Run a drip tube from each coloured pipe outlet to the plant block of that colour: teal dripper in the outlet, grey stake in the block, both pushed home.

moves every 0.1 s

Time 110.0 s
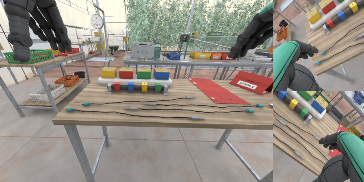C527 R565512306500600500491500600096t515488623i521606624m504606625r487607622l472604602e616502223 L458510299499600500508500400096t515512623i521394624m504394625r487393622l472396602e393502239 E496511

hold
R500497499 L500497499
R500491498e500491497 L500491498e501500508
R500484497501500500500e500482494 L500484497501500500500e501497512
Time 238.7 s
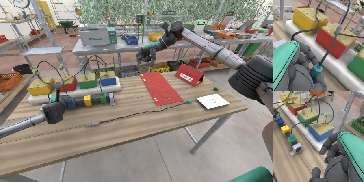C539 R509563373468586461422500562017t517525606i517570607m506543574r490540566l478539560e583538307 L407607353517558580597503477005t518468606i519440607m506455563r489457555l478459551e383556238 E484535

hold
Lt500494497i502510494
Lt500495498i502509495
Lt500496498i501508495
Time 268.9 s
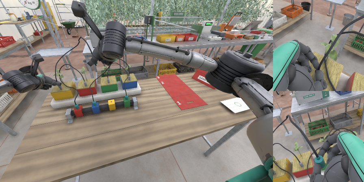C539 R455548347428567518522498598005t518532606i519559608m506546563r490544556l478542551e566537312 L393589363531574560588501453000t520464605i519444606m507456570r490459562l478460556e381545240 E484535

L501524502498500500500t500485493i503514494m500500497r500500497l501499498
L501526502t499483491i502515493m500500497r500500497l501499498
Li502515493m500500497l500500498
Lt498485492i502513494m500500497r500499497l500500498
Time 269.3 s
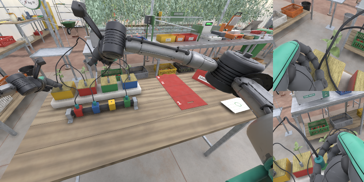C539 R455548347428567518522498598005t518532606i519559608m506546563r490544556l478542551e566537312 L393592363531574560588501453000t521463605i520445606m507456566r490459559l479459554e381546240 E484535

L502510501t498486493m500500497l500500498
L502506501i502512495m500499498
L502502500t498487493r499499499l500499499
L502499500t498489494i502510496m500499499l500499499
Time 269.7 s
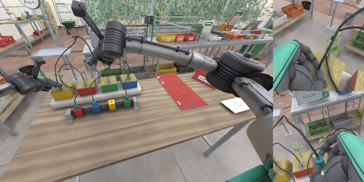C539 R455548346428567517522498598005t518532606i519559608m506546563r490544556l478542551e566537312 L393592363531574559588500453000t521463606i519445606m507456563r490458557l479459552e381546239 E484535

L502499500t498491495i502509497r499499499
Lt498493497i501506498r500499499
Lt499496498i499504498
Lt499498499i499502499m500500501r500500501l500500501
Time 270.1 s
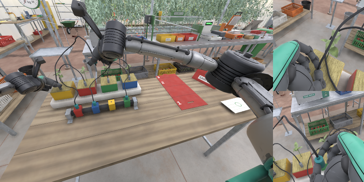C539 R455548346428567517522498598005t518532606i519559608m506546563r490544556l478542551e566537312 L393591363531574559588500453000t518462606i520445608m507455563r490457556l478458551e381545239 E484535

Lm500501503r500501502l501501502
Lm500501504r500501503l501501503
Lt500498499i500502499m500501504r500501503
Lt500499500m500500503r500501503l500501502
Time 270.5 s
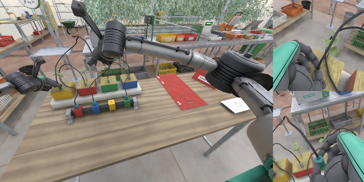C539 R455548346428567517522498598005t518532606i519559608m506546563r490544556l478542551e566537312 L393591363531575559588500453000t518463606i519445608m507456567r490459559l479459554e381545239 E484535

Lm500500502
Lt499502500i499498500m500500503r500500502l500500502
Lt499507502i498492500m500500504r500501503l501501503
Lt499510500i498488500m499500505r500502503l501501504
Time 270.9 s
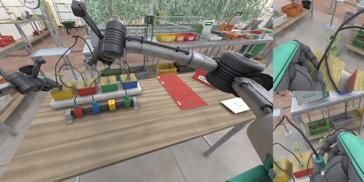C539 R455548346428567517522498598005t518532606i519559608m506546563r490544556l478542551e566537312 L393592362531575559588500453004t517467607i518439608m507456572r490460563l479461557e381545239 E484535

Lt500509500i499490500r500501503
hold
hold
Lr500499501
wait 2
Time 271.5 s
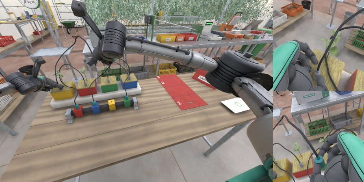C539 R455548346428567517522498598005t518532606i519559608m506546563r490544556l478542551e567537312 L393592362531575559588500453015t518474607i517432608m506456574r490460566l479461559e381545239 E484535

hold
hold
R503506501500496500500 L500498500t499502500i499499500
R505513504500493500500 L500497500
R508520506500489500500 L500496500i500499500
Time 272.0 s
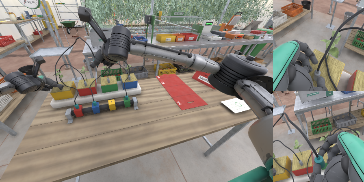C539 R456552347427567513515498599005t518532606i519559608m506546563r490544556l478542551e569539311 L393591363531575559588500453017t517476607i517431608m506456574r490460566l479461559e382545239 E484535

R509524507500487500500 L500494499
R510526507500486500500 L498490495
R510526507500486500500 L495485490
R510526506499486500500 L492478485e492488484
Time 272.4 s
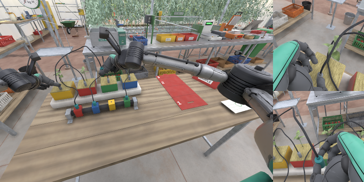C539 R460562350426567498495498600005t518532606i519559608m506546563r490544556l478542551e578545308 L392586360531575559588500453018t517476607i517431608m506456574r490460566l479461559e380544237 E484535

R510526506499486500500e516506493 L493472482500501500500
R510526507500486500500e513504494 L502471478498506502500
R510525507500486500500t501509496 L513473475496511504500
R510526507500485500500t500508497 L523480474495514506500
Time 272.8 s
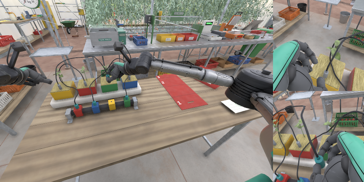C539 R464573352428567483475498597005t518532606i519559608m506546563r490544556l478542551e584547306 L394575350534578553583502445018t517476607i517431608m506456574r490460566l479461559e377538228 E484535

R509525507500485500500 L528485474495516506500
R509526507500486500500 L530489474495517506500
R509525507500486500500t501509496 L530489475494518507500
R509526506500486500500t501508496 L530489475494518507500
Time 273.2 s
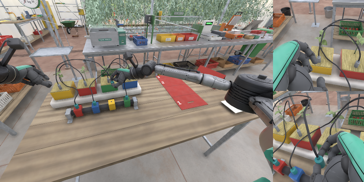C539 R468583355433567469456498590005t518532607i519559608m506546563r490544556l478542551e584550305 L407570339537585539567504426018t517476607i517431608m506456574r490460566l479461559e375536222 E484535

R509525506500486500500 L531489475494518506500
R508526506500486500500 L531490475494517506500
R507525506500485500500t500510495i501490495 L531489475495517507500
R506526505500485500500 L531489475495517507500e500491497
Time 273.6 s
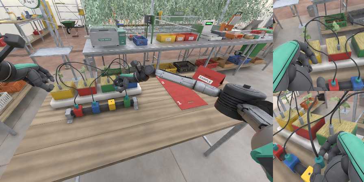C539 R472594357440567455439498579005t518533606i518559608m506546563r490544556l478542551e580559305 L419566328536590523547504412018t517476607i517431608m506456574r490460566l479461559e375535218 E484535

R504525503500486500500t501511494i502488494 L530490475494517506500
R501522501500488500500t500510495 L526491479495515505500
R500518500501491500500t501508496i502490495 L520493484496512504500
R499511500501495500500 L511496491
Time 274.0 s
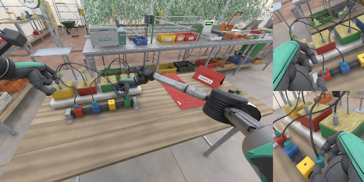C539 R472603357448567447428498569005t518533606i518559608m506546563r490544555l478542550e572565305 L429563319532594511529501404018t517476607i517431608m506456574r490460566l479461559e375532218 E484535

R500504500500498500500 L504498496
hold
Rt500510495i502488494
R500500501t500512494i502487493
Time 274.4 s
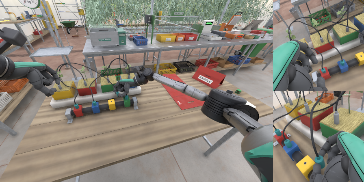C539 R472603357448567447427498568005t518533606i518559608m506546563r490544555l478542550e571565306 L429563319532594510529501404018t517476607i517431608m506456574r490460566l479461559e375532218 E484535

Rt501515492i503484491 L500500501
R497500498500500501500t502517491i504483490
R493500494500500502500t502519490i504481489e501499500
R489500491500500503500t501517491i503483490
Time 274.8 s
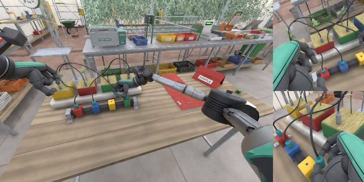C539 R471603356447566447427497569005t518533606i518559608m506546563r490544555l478542550e571565305 L429563319532594510529500404018t517476607i517431608m506456574r490460566l479461559e375532218 E484535

R487499489500500503500t501512494i503487493m500500499
R486500487499500503500t500509496i501490495
R487500488499500504500
R489501490i499490495
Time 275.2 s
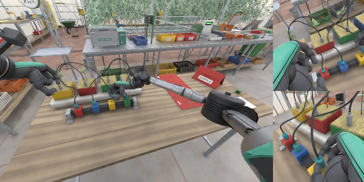C539 R465603351444563447428494569005t517533606i518559609m506546562r490544555l478542550e571567305 L429563319533594510529500404018t517476607i517431608m506456574r490460566l479461559e375532218 E484535

R491500492500500502500
R495501495
R498503498500500501500
R500503500
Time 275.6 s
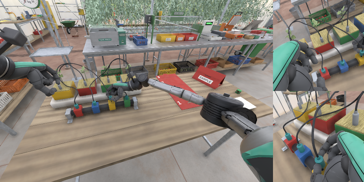C539 R463604350443563447428493569005t517533606i518559609m506546562r490544555l478542550e571568304 L429563319532594510529500404018t517476607i517431608m506456574r490460566l479461559e375532218 E484535

R500504500
R500505500
R500506500
R500504500
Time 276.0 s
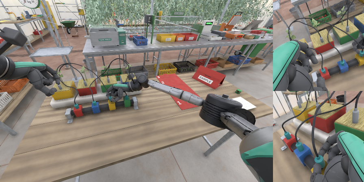C539 R463606350443562447428493569005t518533606i519559609m506546562r490544555l478542550e570569304 L429563319532594510529501404018t517476607i517431608m506456574r490460566l479461559e375532218 E484535

Rt501511495i502488493m500500501
Rt501513494i502486492
Rt501515493i503484491
Rt501516492i503483490
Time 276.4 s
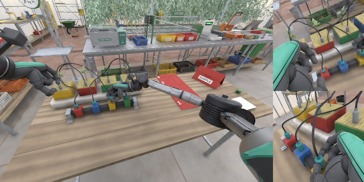C539 R463606350443562447428492569005t518533606i518559608m506546563r490544555l478542550e570569304 L429563319533594510529501404018t517476607i517431608m506456574r490460566l479461559e375532218 E484535

Rt501518490i504482488
Rt502519490i504481488
hold
hold
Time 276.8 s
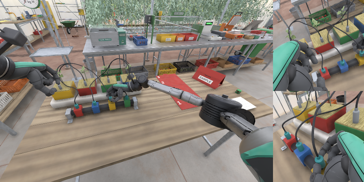C539 R463606350443563447428492569004t518533606i518559608m506546563r490544555l478542550e570569304 L429563319533594510529501404018t517476607i517431608m506456574r490460566l479461559e375532218 E484535

hold
hold
R501500500
R501497500
R501495500
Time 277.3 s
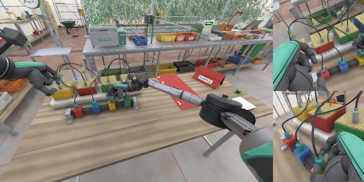C539 R463605350443563447428493569004t519533606i518559608m506546563r490544555l478542550e571569304 L429563319533594510529500404018t517476607i517431608m506456574r490460566l479461559e375532218 E484535

R500494500t501515492i503485491m500500499
R501496500499500502500t500510495i502489494
R501498499499500503500t500509496i502490495
R501502499499500502500
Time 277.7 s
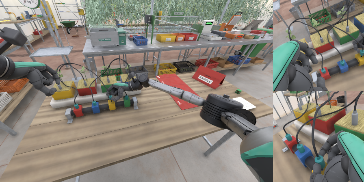C539 R463604350442561446428492569005t518533606i518559609m506546562r490544555l478542550e571569304 L429563319533594510529501404018t517476607i517431608m506456574r490460566l479461559e375532218 E484535

R500504500
R500506500
R500507499
hold
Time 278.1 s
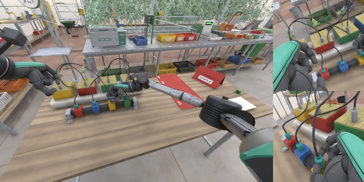C539 R463606350441560446428492569005t519533606i519559609m506546562r490544555l478542550e570571303 L429563319532594510529501404018t517476607i517431608m506456574r490460566l479461559e375532218 E484535

Rt500510495i501489494m500500501
Rt500512494i501487493
Rt501514493i503485492
Rt501516492i504484490
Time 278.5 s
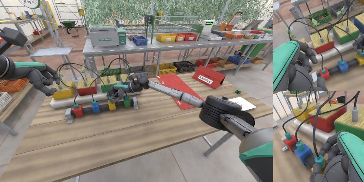C539 R463606350441560446428492569005t519533606i518559609m506546563r490544555l478542550e570571303 L429563319533594510529501404018t517476607i517431608m506456574r490460566l479461559e375532218 E484535

Rt501517491i504482489
Rt501519490i504481488
R500502500t501520488i504480486
R500503500t502521488i505479486
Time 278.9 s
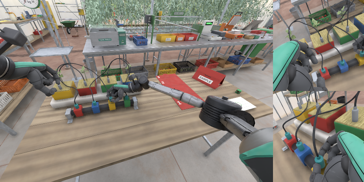C539 R463606350441560446428492569004t519533606i519559608m506546563r490544555l478542550e570571303 L429563319532594510529501404018t517476607i517431608m506456574r490460566l479461559e375532218 E484535

R500504500
R500506500t501522488
R501507500
R501508500
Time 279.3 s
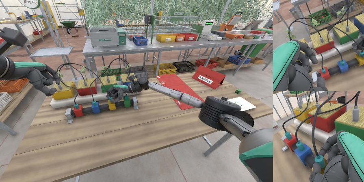C539 R463607350441560446428491569004t519533606i518559608m506546563r490544555l478542550e570571303 L429563319532594511529501404018t517476607i517431608m506456574r490460566l479461559e375532219 E484535

R501509500
R501510500
R501510500
R501510500499499500500
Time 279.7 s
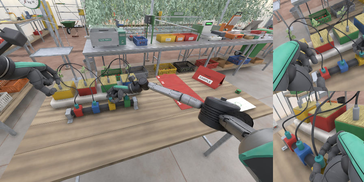C539 R463607350441560446428491569004t519533606i518559608m506546563r490544555l478542550e570572304 L429563319532594511529501404018t517476607i517431608m506456574r490460566l479461559e375532219 E484535

R501509500
R501506501
R502503501
R501502501
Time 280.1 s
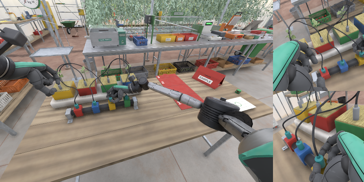C539 R463607350441560446428491568004t520533606i518559608m506546563r490544555l478542550e569572303 L429563319532594510529501404018t517476607i517431608m506456574r490460566l479461559e375532219 E484535

hold
R501503500
hold
Rt501516491i504483490
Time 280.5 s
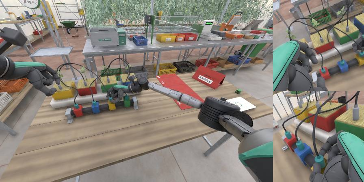C539 R463607349441560446428491568004t519533606i518559608m506546563r490544555l478542550e570572303 L429563319532594510529501404018t517476607i517431608m506456574r490460566l479461559e375532218 E484535

R501502500t500506497i501494497
R501501500500500499500t500499500i500500501
R501499500504501494500t500499500i500501500e505488504
R500497501509501489500t500498500i500501499
R500492501512501487500t500497500i500501499
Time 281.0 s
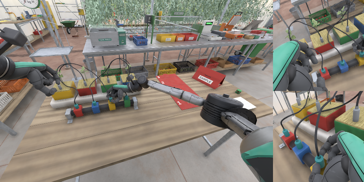C539 R463607350446568450428493569007t520531606i518561609m506546563r490544555l478542550e571568305 L429563319532594510529501404018t517476607i517431608m506456574r490460566l479461559e375532218 E484535

R500488501512500487500t499494500i499506499m500499502r500499501l500499501
R500486501512500487500t498494500i499507499m500499505r500497503l501497503
R500487501512501487500t498498500i499504499m500500506r500498506l500499504e500470509
R500491501512501486500i500501500m500500506r500499504l500499503
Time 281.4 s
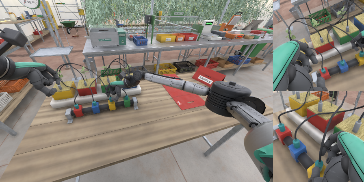C539 R464603350460584463427495568016t518525606i517568608m506545568r490541559l479540553e572557308 L429563319532594510529500404018t517476607i517431608m506456574r490460566l479461559e375532218 E484535

R500496501512501486500m500499505l500499505
R500499500511501486500m500499504r500499505
R500499500512501487500m500499503l501500504
R500498500512500487500r500499503
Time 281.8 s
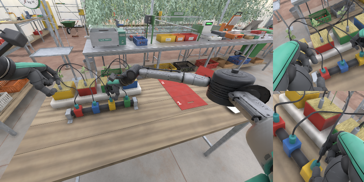C539 R464602351477595479427497568014t517526606i517568608m506543573r490540565l479539558e570548310 L429563319533594510529500404018t517476607i517431608m506456574r490460566l479461559e375532218 E484535

R499499500512500487500r500500501
R499499500512501487500
R500499500511501487500
R500498499507501492500
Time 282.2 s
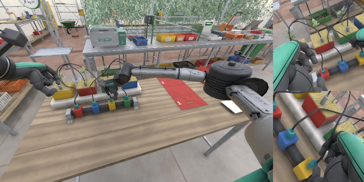C539 R465603352495600495427499569014t517527606i517568608m506543574r490540566l479539559e565543312 L429563319532594510529500404018t517476607i517431608m506456574r490460566l479461559e375532218 E484535

hold
hold
hold
R500500500
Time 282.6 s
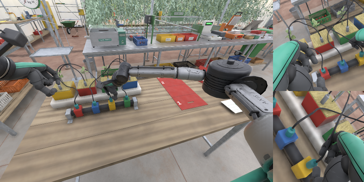C539 R465602352497600498428499569014t517527606i517568608m506543574r490540566l479539559e565543312 L429563319532594510529500404018t517476607i517431608m506456574r490460566l479461559e375532218 E484535

Rt500503500i500497500
R499501498t500508500i501492500
R499502496t500507500i500497499e498497501
Rt501510496i502491495m500500498r500500498l500500498
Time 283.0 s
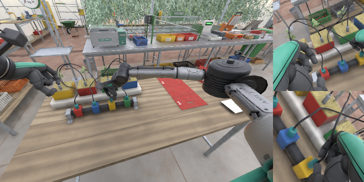C539 R464603351497600498428500569004t518534606i518562607m506543574r490540566l479539559e565542312 L429563319532594510529500404018t517476607i517431608m506456574r490460566l479461559e375532218 E484535

R500501499t500499500i500496500m500501500r500500501l500499500
Rt500498501i500497502m500500501r500500501l500500501
Rt500499502i500499502l500500501
R500501500t500503501
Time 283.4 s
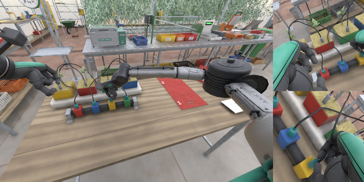C539 R465603351497600498428499569001t518535606i518558608m507543574r490540566l479539560e565542312 L429563319532594510529501404018t517476607i517431608m506456574r490460566l479461559e375532218 E484535

R500502499t500505497i501494497m500500499r500500499
R500504499t502515491i503485491m500500497r500500497l500500498
R501506499t500501499i500499499m500501500r499500500l501500500
R501506499t500507497i501493497m500500499r500501499l500500499
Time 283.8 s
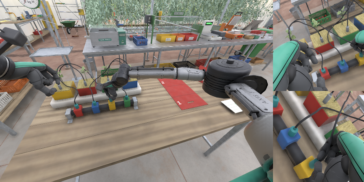C539 R464604351497600498428499569000t518537605i519556607m507544573r490540565l479539559e564542312 L429563319532594510529501404018t517476607i517431608m506456574r490460566l479461559e375532218 E484535

Rt501513493i502488493m500500497r500500497l501500497
Rt502513493i503487492r500500497l501500497
Ri502487493m500500497r500500497l501501497
Rt501512494i501488493m500500497r500500497l500500498
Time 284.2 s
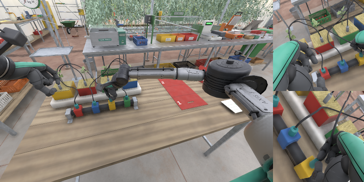C539 R464604351497600498428499569000t518538605i519556607m507543569r490540561l479540555e565543312 L429563319532594510529501404018t517476607i517431608m506456574r490460566l479461559e375532218 E484535

Rt502511495i502488494m500500497l500500498
Ri501489494m500500497r500501497l500500498
Rt501510495m500500497l500501498
Rt501509496i500490495m500500497r500501498l500501498
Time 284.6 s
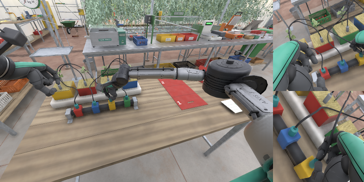C539 R464604351497600498428499569000t518538605i521556607m507544565r490541558l479540553e564543312 L429563319532594510529501404018t517476607i517431608m506456574r490460566l479461559e375532218 E484535

Rt501508497i500491496m500501498r499501498
R502505499t501507497i500492496l500501499
R502507499m500501499r500501499
R502510499t501506497i500493496r500502499l500501499
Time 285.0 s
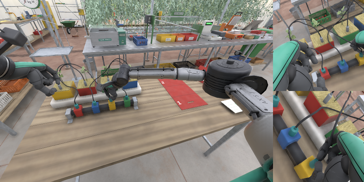C539 R464604351496600498428499569000t517537605i519556607m507545563r490542556l478541551e565543312 L429563319532594510529501404018t517476607i517431608m506456574r490460566l479461559e375532218 E484535

R502512499
R502515499t501508497i501491496
R502517500t502512495i502488494
R502520500499500498500t502516493i503484492
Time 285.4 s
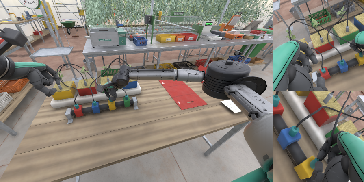C539 R464605351496600499428498569000t518537603i520556606m507545563r490543556l478542551e564543313 L429563319532594511529501404018t517476607i517431608m506456574r490460566l479461559e375532219 E484535

R503522499t502518492i503483491
R503523499t503517492i502483491
R502521501t504517492
R502521501t505516493i503486493
